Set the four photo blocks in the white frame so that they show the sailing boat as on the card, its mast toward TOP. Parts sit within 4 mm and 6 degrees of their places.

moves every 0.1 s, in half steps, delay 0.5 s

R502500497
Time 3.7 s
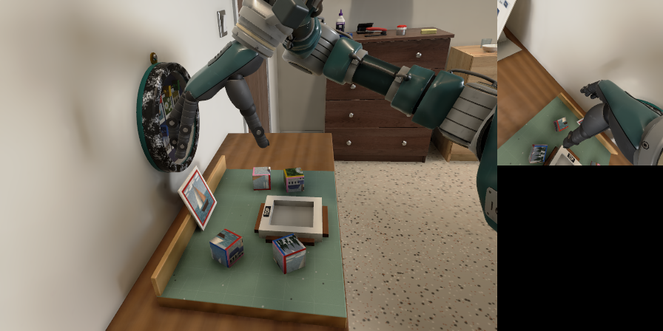C527 R487546354501600499400500492096t515488623i521606624m504606625r487607622l472604602e533526432

hold
Ri501500500r500489501l500498501
R503498500i502500500m501500500r500458494l502476507
Ri502500500m502500500r502437467l506446496
Rm502500500r503449447l507439468
Rr502477457l505461455
Rl501488464
Rr500500496l500500486
R502500497i501498501r500500495l500501494
R508504496506498502500t500506501i500491501m500494500
R515514497514496501500t500511501i500486501m500488500
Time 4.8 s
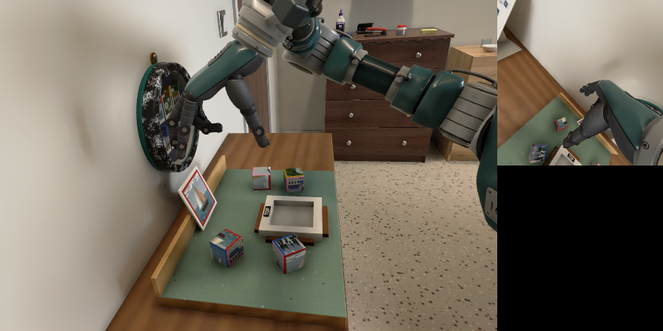C527 R487546354501600499400501492096t515488623i523606624m506606625r490540580l478541587e533527432

R529528495529492502500t500511501i500488500m500488500
R541544494542488505500t500512500i500491500m500488500e494482478
R552556492551484509500t500506500i500496500m500495500e502458471
R556564493555482510500t500505500i500497500m500495500e511436463
R556570493555482510500t500505500i500498500l501500499e515422448
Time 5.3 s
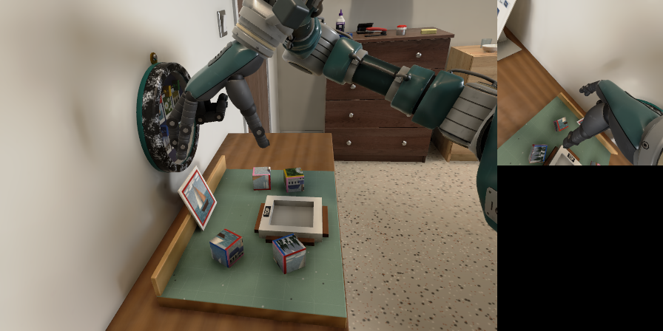C527 R488546354500600502400500491095t515491624i523599626m506603625r490540567l478539560e532526431

R555574495554484512500t500516500i500493500m500492499r500501498l501501498e515420428
R555582495555484515500t500503500i500499500m500498500r500501500l501500500e514420404
R556590496553484516500t500497500i500501500e509434375
R551596497549484515500t500493500r500500501l500500501e489472365
R542598498540486514500e467514370
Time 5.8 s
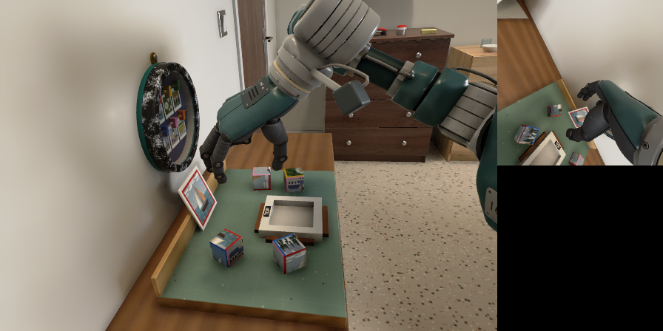C527 R499560355491591541402500479069t515505624i523587626m506589625r490540566l478539560e533514422

R530584498525492510500e463536400
R517558498512496504500
R508530499
hold
R501502498500500500500
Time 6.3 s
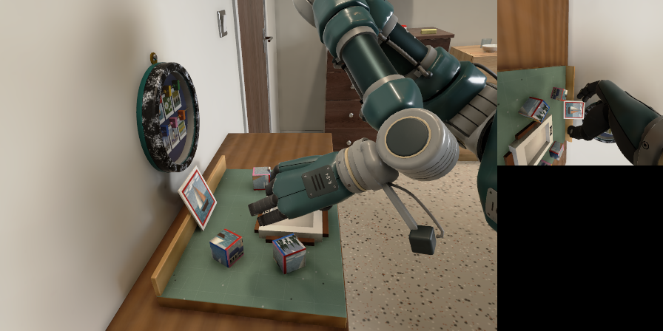C527 R511581356473561574406501465064t515508624i523586626m506586625r490540566l479539560e532503391

hold
hold
R502498497
hold
hold
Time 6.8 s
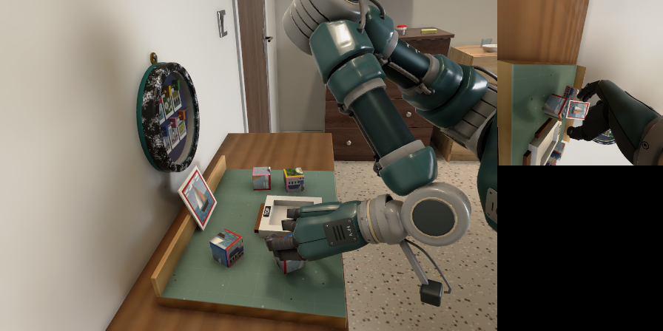C527 R514592357469554579407501463064t515507624i523586626m506586625r490540566l479539560e529507383

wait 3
R504498498
hold
hold
R502500497
hold
R501502498t500503500i500498500m500497500
R497514500t500505500i500496500m500495500
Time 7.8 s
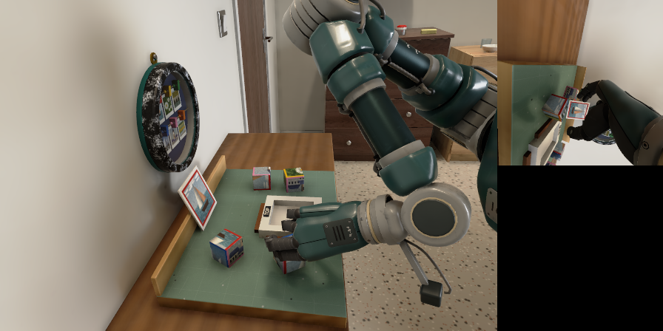C527 R514592356469554579407501463064t515507624i523586626m506586625r490540566l479539560e529507383

R494528501500498500500t500505500
R496544499t500504500i500496500m500495500
R501550498t500504500i500495500m500495500
R501540498t500504500m500495500
R501524498t500504500i500495500m500495500
Rt500504500i500495500m500495500
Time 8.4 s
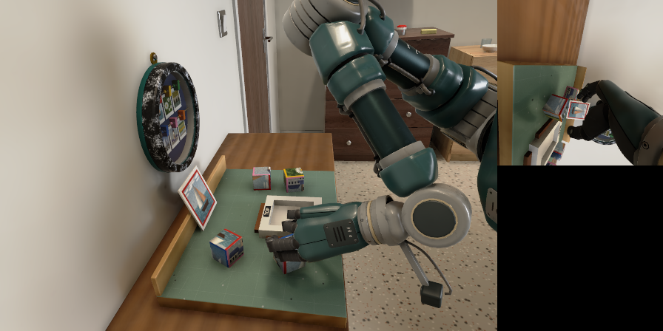C527 R513593356469554579407502463058t515510625i523584626m506583625r490540566l479539560e528509382

Rt500504500i500495500m500495500
Rt499500500i500494500m500499500
Rt500499500i500494500
Rt500502499i500499499m500498499
Rt501510499i500498499m500496499r500500498l500500499
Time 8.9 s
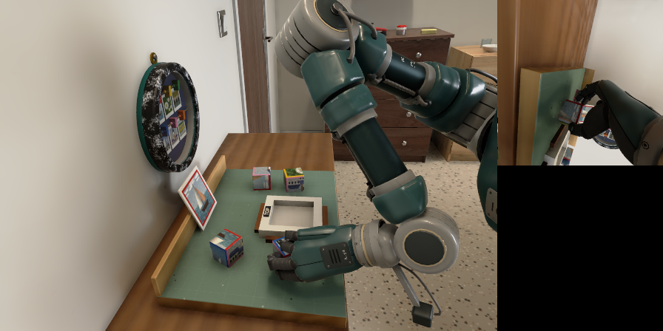C527 R513603357469554578407502462045t515516625i523577626m506576625r490540566l479539560e524515378

R503490500t501515498i500498499m500494498r500500497l500500497
R501480498498506499500t501516498i499494499m500492498l501500497
R498472503492524497500i499493499m500490498r500500497
R492472507487544497500t499513497m500489497r500500497l501501498
R491476511482556496500l501500498
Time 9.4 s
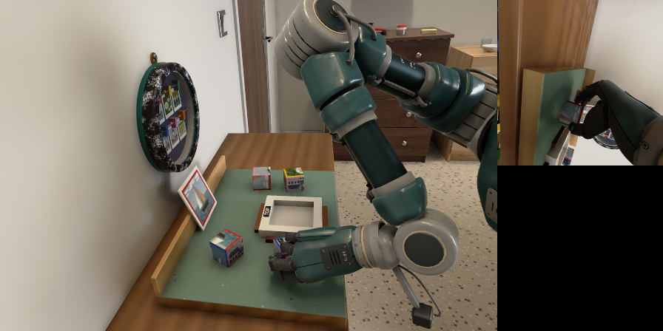C527 R513603357469554578408502462041t515516624i523571625m506574625r490540566l479539560e524515378

R491480511481558498500r500500497l500500498
R491484511482560501500i500496499l500500498
R493486512483560502500
R493488515483558502500r500501497l500501498e499504524
R493488515484558505500e509484515
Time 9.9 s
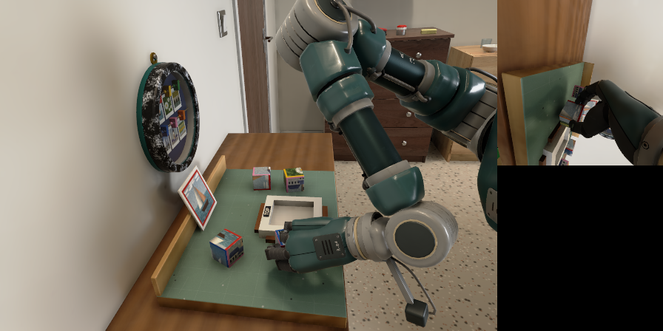C527 R512598358486559579402501482037t516519624i523569625m506574626r490540562l479540556e525513384

R493488515484558508500e510482513
R495490513484558511500r500501498l500501499
R495490516486558512500
R496492518489558511500e508490522
R496492518489560511500r499502499l500501499e515478514
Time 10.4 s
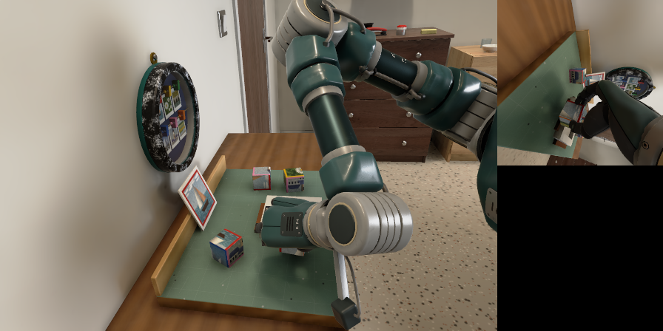C527 R511595361525572565406502534037t516519624i524569625m506574626r490541558l479540553e525513391

R498490516489558514500e512484520
R498492516491558515500e508494529
R499494517492558517500
R501492516495560516500
R502492517496560518500
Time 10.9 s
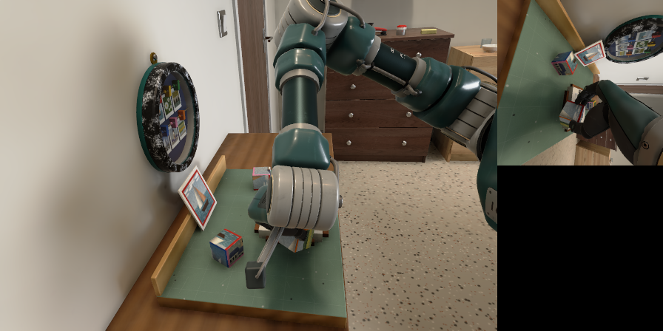C527 R510593364545582535436502577037t516519624i524569625m506574626r490542556l478541551e527510396

R502494517498558519500
R503494515501558518500
R503494515502558517500
R503494512502558517500
R503494512505560516500
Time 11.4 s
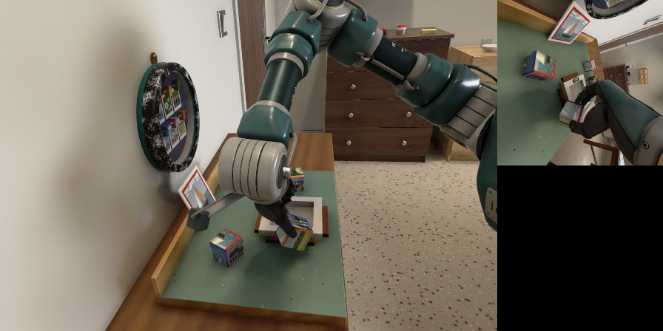C527 R510591367543590505485502599037t516519624i524569625m506574626r490543556l478542551e529509404

R506494512508560516500
R506496512509558515500
R504496511510558513500e507512533
R503496510510560513500e505518536
R504496511511560511500e505520536
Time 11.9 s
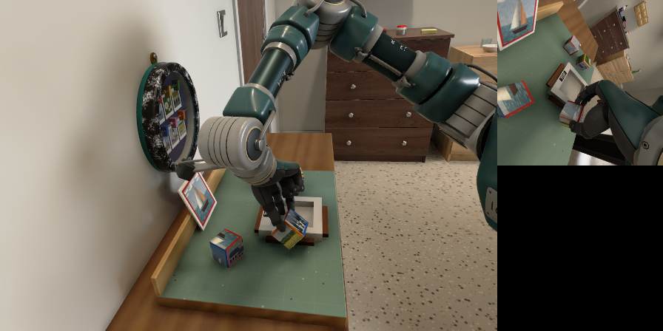C527 R509590371526596487536503593037t516519624i524569625m506574626r490543556l478542551e533508412

R504496511514560511500e503522535
R504496508515560507500e501522531
R501496508515560507500e501524531
R501498508516558505500e503520528
R501498508518558504500e502524527
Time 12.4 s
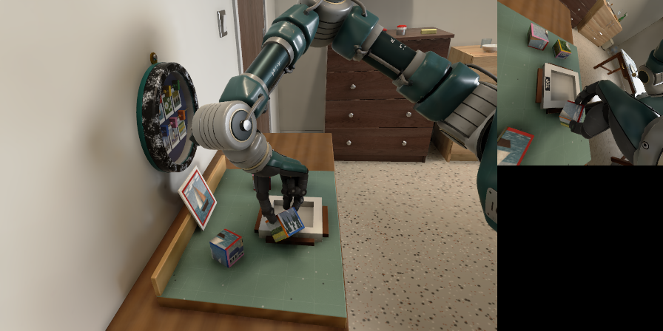C527 R509590374506599487579503562037t516519624i524569625m506574626r490543556l478542551e535510420

R501498508517560501500e503522525
R501498508516560499500e502528530
R501498508517560498500e503524525
R499498507515560497500e503528528
R499500507515560494500
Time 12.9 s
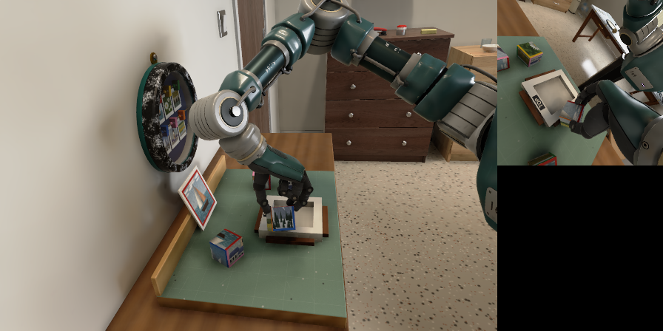C527 R509589377497600500599503514037t516519624i524569625m506574626r490543556l478542551e536515427

R498500509515560494500e506528528
R498498509515558491500e509526527
R498500509513558490500e512526530
R497500510511560489500e514528531
R497500510510560487500e517526534
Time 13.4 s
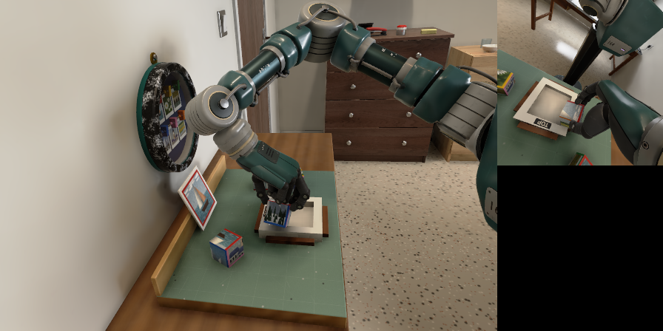C527 R508589380504599515592502461037t516519624i524569625m506574626r490543556l478542551e537521434

R497500510508560486500e519530535
R497500510507560485500e523528536
R497504513505560484500e527526537
R497504513502558484500e532524537
R497506513501558483500e535532540
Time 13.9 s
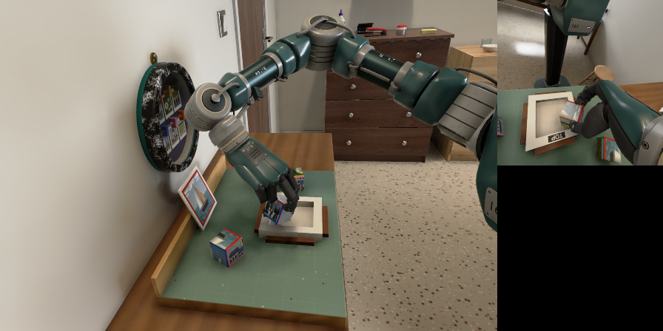C527 R508589383523595519560502420037t516519624i524569625m506574626r490543556l478542551e541527442

R499506512499554484500e536532538
R499508512500548487500
R501510506499530492500
R502510501500514497500
R501506498500504500500
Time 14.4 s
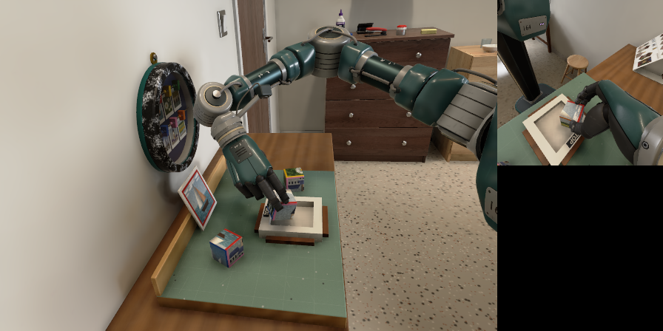C527 R507590386544590505511500401037t515519624i524569625m506574626r490543556l478542551e548534451

hold
hold
hold
hold
hold
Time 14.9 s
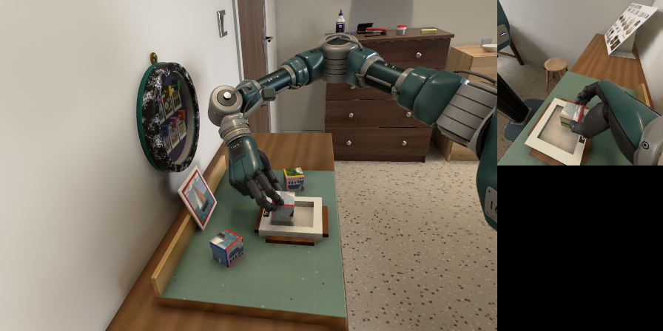C527 R507592388551585490482500402037t515519624i524569625m506574626r490543556l478542551e553538456

hold
R496498505485502493500
R491500508471504488500
R493506509476502492500
R499510502490500497500
R504510495
R504514495
R501516496
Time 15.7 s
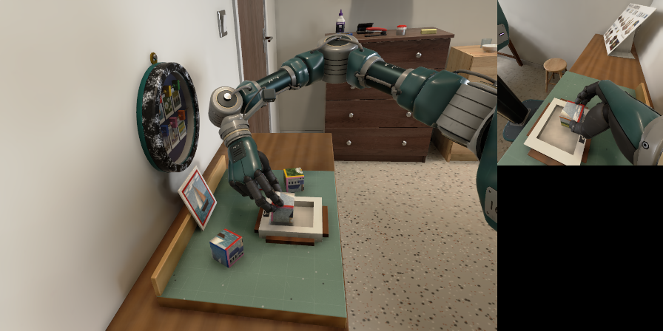C527 R506592388553583484481494402037t515519624i524568625m506574626r490543556l478542551e553540457

R498518496
R498512496
R500508497
R501502498
hold
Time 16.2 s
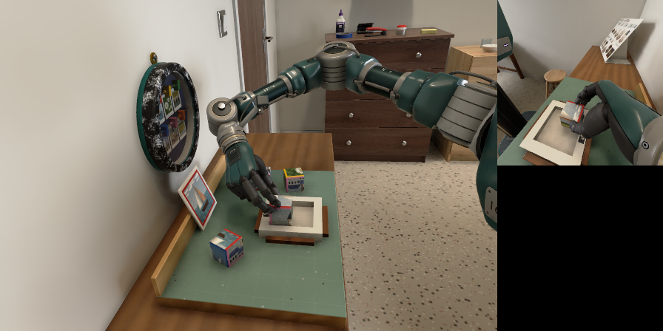C527 R506595389555580477480486403037t515519624i524568625m506574626r490543556l478542551e553543457

hold
R503500500t499507499i500498499m500494498
Rt501500500i499500500m500499500
Rt500499500i500501500m500501500
R502500497t500499500i500502500m500502500
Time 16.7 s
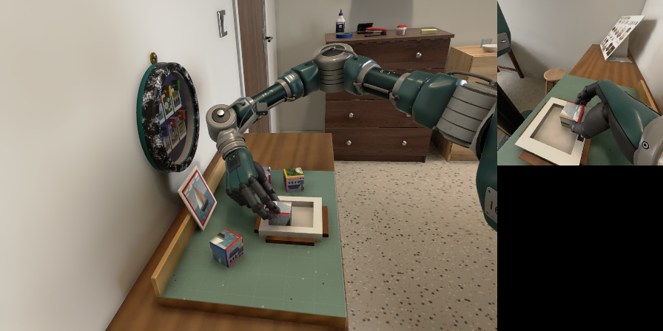C527 R505597388555580478480487403037t515519624i524568625m506574626r490543556l478542551e552543456

Rt500498500i501503500m500502500
R502498497t500497500i500504500m500503500
R501488498t500492500i500512501m500507500r500498504l501498502
R503478500502500501500t500490500i500515501m500510500r500499504l500499502
R508464509503500512500t500493500r500498507l500499504
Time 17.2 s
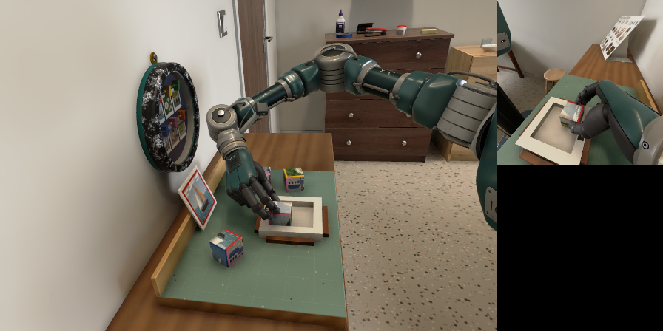C527 R505598389555580478480487403040t516517624i523569625m506576626r490543556l478542551e552543456

R516458518506500525500r500500504l500499503
R527464531509498540500r500500504l501498505
R534476541513498551500r500500502l501499504
R536486548514498557500r500500502l501499503
R536492548513498558500r500500502
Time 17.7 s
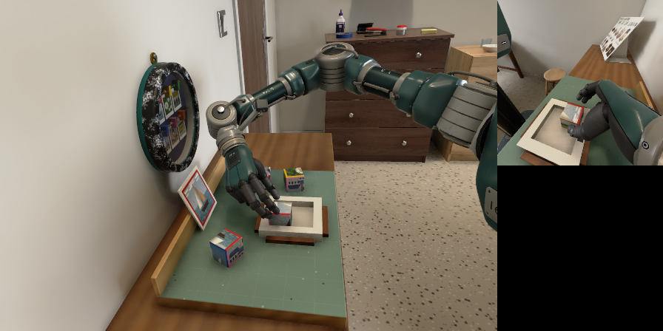C527 R505594389553582478480487403062t515508624i524585626m506586626r490541560l478541553e554542457

R536496545512496560500l500500501
R536498545512496560500r500499501
R536502548510496559500
R537504550510494559500e612596499
R536506548507494559500
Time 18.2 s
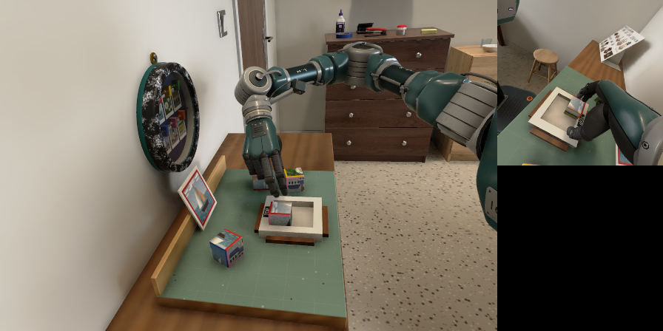C527 R512589400513599488487490401064t515507624i524586626m506587626r490541565l479539559e577547468

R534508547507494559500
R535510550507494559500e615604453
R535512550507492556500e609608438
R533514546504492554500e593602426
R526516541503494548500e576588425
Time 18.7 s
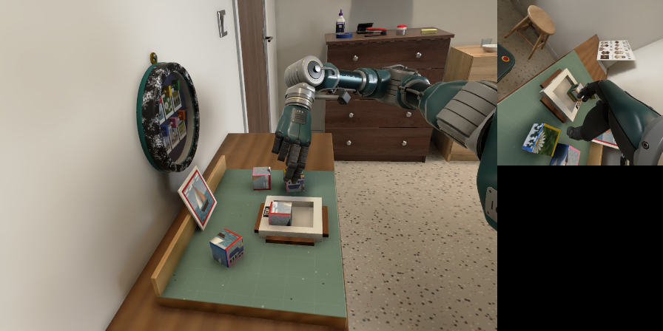C527 R518589413460592496496494400064t515507624i524586626m506587626r490540566l478539559e606569470

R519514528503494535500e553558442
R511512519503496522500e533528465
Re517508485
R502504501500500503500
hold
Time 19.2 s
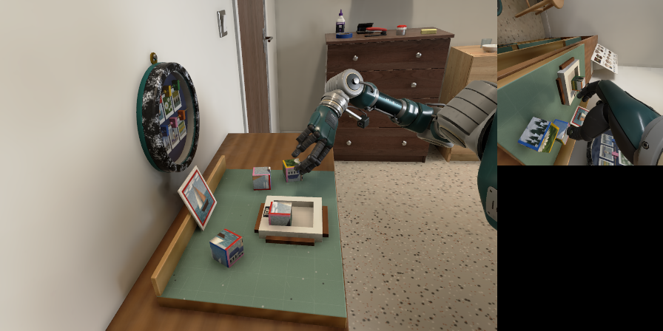C527 R525591426421561497503498400064t515507624i524586626m506587626r490540566l478539559e632595454

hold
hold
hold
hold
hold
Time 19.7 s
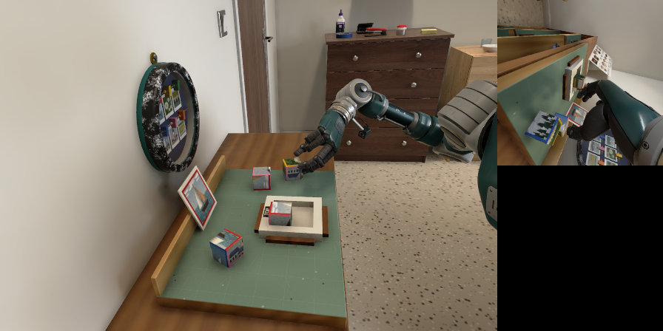C527 R526592428415553496504500400064t515507624i524586626m506587626r490540566l478539559e636599449

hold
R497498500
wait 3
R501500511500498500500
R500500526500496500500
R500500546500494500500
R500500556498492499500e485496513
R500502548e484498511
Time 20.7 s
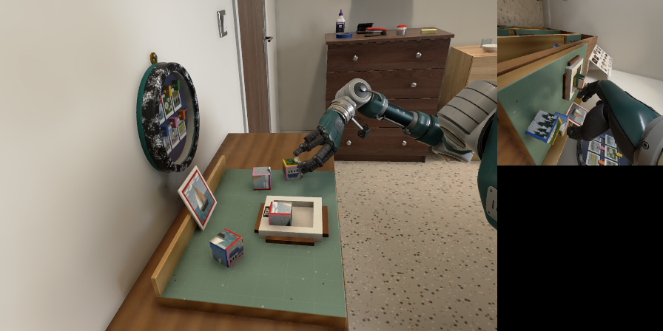C527 R526592429415553496504500400064t515507624i524586626m506587626r490540566l478539559e636599449

R499504530501496498500e489500507
R500504513
hold
R500500497500500500500
hold
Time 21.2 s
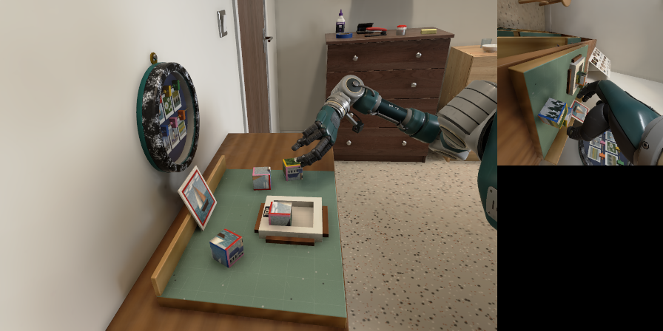C527 R526592440416553491509499400064t515507624i524586626m506587626r490540566l478539559e633598452

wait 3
R502510494500502500500t500506500i500496500m500495500
R502522491
R503534492500502500500i500496500m500495500e521500489
R501540496t499504500i500495500m500495500e525488494
R500534497t499504500i500495500m500494500e520482500
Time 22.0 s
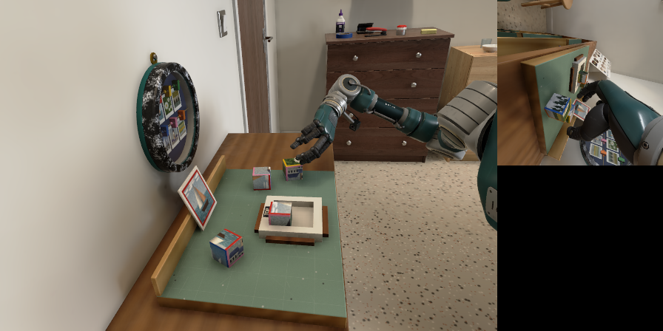C527 R526593441416553491510499401064t515507624i524586626m506587626r490540566l478539559e633597452

R501522498t500504500i500495500m500494500e514484501
Rt500504500i500495500m500494500e507492501
R500502497t500504500i500494500m500494500
Rt500504500i500494500m500494500
Rt501500500i500499500m500498499
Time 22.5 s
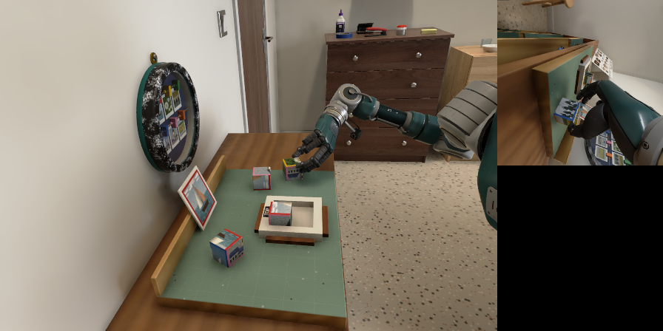C527 R527600440416553492509499400051t515514624i524580626m506580626r490540566l478539559e636597450

Rt501506499i499498499m500497498
R500498500t501513498i499496499m500495498r500500497l501500498
R501490498t501517497i499493498m500493498e504490505
R498482496500500497500t501515498r500500497l501501497e501476516
R494472488503498480500t500515498i500492499m500492498r500500497e479448540
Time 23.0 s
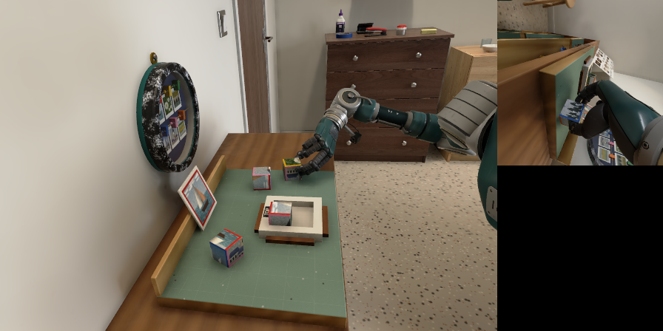C527 R527602440416553492509499400042t515516625i524573626m506573626r490540566l478539559e638595451

R489466481506494459500l501501498e450426560
R487470475506492447500r500500497l500500498e427414567
R485478473507492442500e414412562
R484484472508492441500r500501497l500500498e404420552
R482486471510492442500e392426540
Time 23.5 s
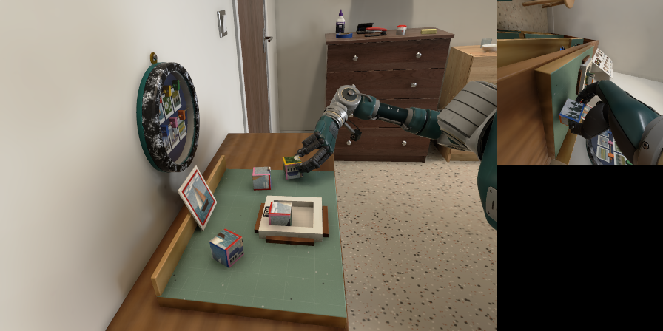C527 R526599440419558492509499400040t515518624i524573625m506573625r490540562l479540556e637590454

R482490471511492443500r500501497l500501498e387432528
R484494472511492443500e387434518
R484496472513492441500e385440507
R485498471514490443500t501516497r500501499l500501499
R483500469514490443500
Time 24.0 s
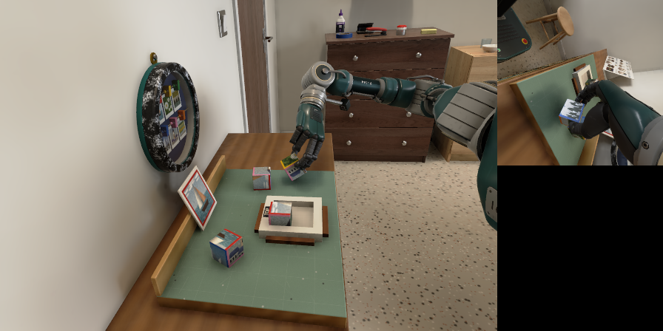C527 R524595433458590492517499401040t515517624i524573626m506572625r490541558l479540553e615568469

R483504469516492444500
R485508471517492445500e386460467
R487512472516492447500e396466462
R490520477514494455500e413478462
R494526482512494469500
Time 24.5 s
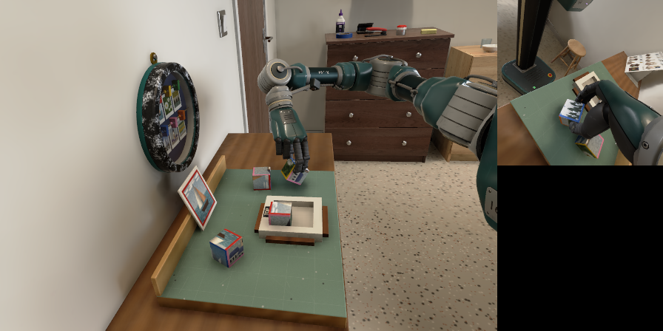C527 R521595427509600501525499403040t515517624i524573626m506573625r490542556l478542551e585553470

R497522490507496485500
R501514496
R504506498500500500500
hold
Rt502515497r500501500
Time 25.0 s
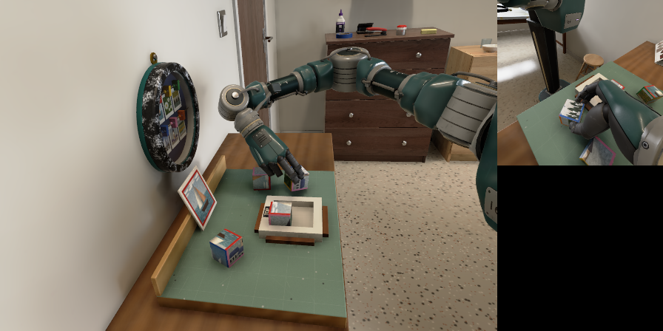C527 R519599421549586516531500405040t515518624i524573626m506573625r490542556l478542551e560546462

hold
Rt502511498i499495499m500494499
Rt500504500i500498500m500498500
R501502498t499500500i500501500m500501500r500499500
Rt499499500m500501500
Rt500499500i500502500m500502500
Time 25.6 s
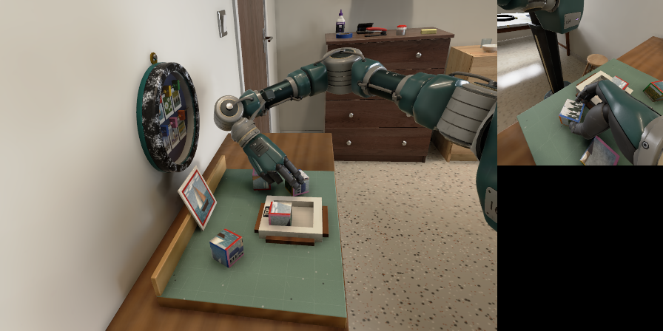C527 R519601421551585517531500405040t515517624i524573626m507573625r490543556l478542551e559547461

Rt500498500i500503500m500503500
R504496498t500495500i500507500m500507500r500500501l500499501
R504490498t500490500i500512500m500511500r500499502l500500503
R501480498500502500500t500493500m500510500r500499506l501498505
R493462502499504502500r500499504l500499503
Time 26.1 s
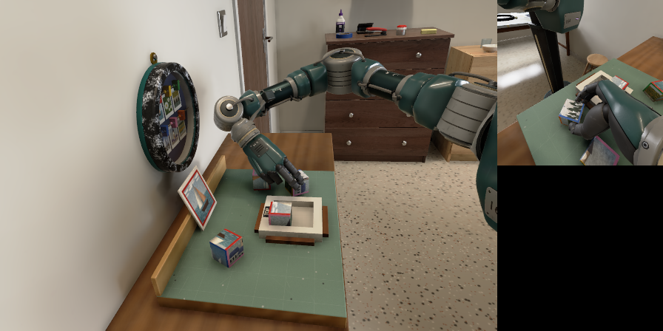C527 R519601421551585517531500405044t515515624i524574626m507574626r490542556l478542551e559547461

R484450508498510506500l501498505
R462458523497526513500i499500500r500500502
R439474536497540520500
R430490541496544522500r500500502
R437500535498540522500r500500502l500500501
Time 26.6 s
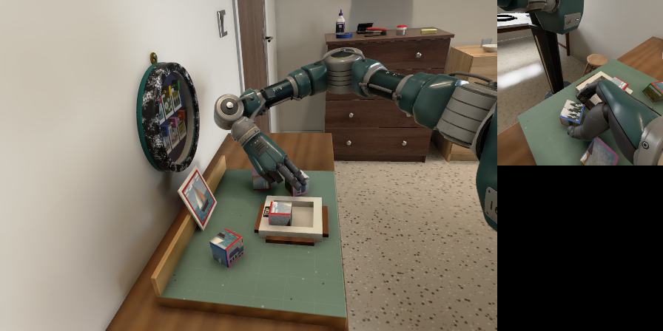C527 R519599421551585516531500405064t515507624i524586626m507586626r490541560l478540555e559546461

R456508524501530516500
R473510515501518511500r500500502
R489508507501508506500
hold
hold
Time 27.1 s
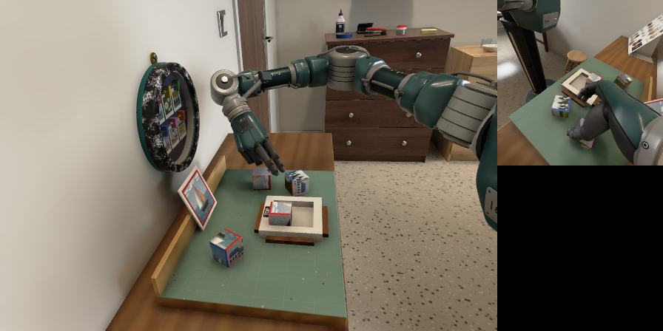C527 R505592428541591501503499400065t515506624i523587626m507587626r490541563l479539559e562546462

R502498497
hold
hold
hold
hold
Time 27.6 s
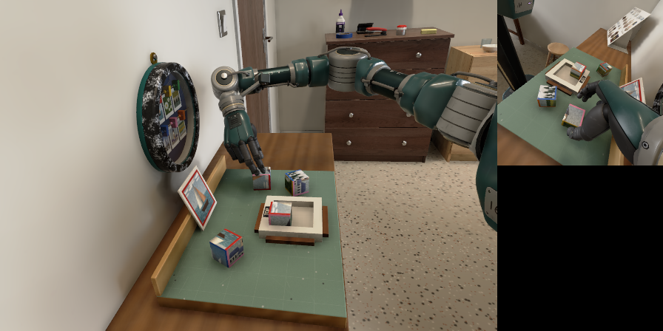C527 R500594431535594497492499400065t515506624i523587626m507587626r490541566l478539560e562546463

hold
R505498496
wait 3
R502508497t500505500i500496500m500495500
R504516495502498501500
R505528496t500505500i500496500m500495500
R504532498t500504500i500496500m500494500
R503526500t500504500i500496500m500494500
R501514498t500504500i500495500m500494500
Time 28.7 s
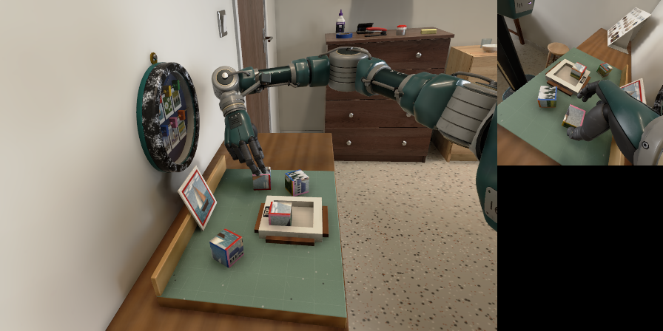C527 R500594431535594497492499400065t515506624i523586626m507587626r490541566l478539560e563546463

R502506497t500504500i500495500m500494500
Rt500504500i500495500m500494500
Rt500504500i500494500m500494500
Rt500499500i500494500m500499499
Ri500494500
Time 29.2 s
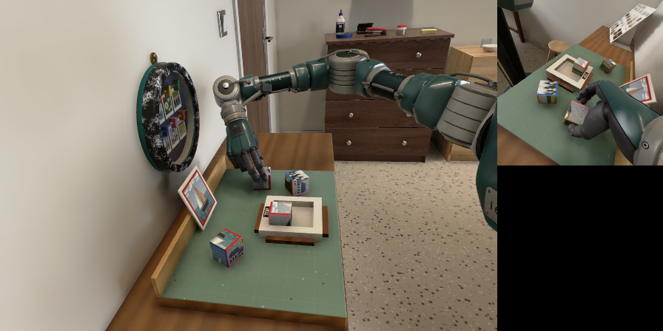C527 R500600431534594497492500400050t515514624i523580626m507577626r490541566l478539560e562548463

Rt500505500i500498500m499496499e497490498
R501490498t501513499i500497499m499493499r500500498l500500498
R504478495500498500500t501518497i500495498m499492498r500500497l501500497
R514462483500492500500i499494498m500492497
R523448464500484500500t501517497i499492498m500490497r500500497l501501497
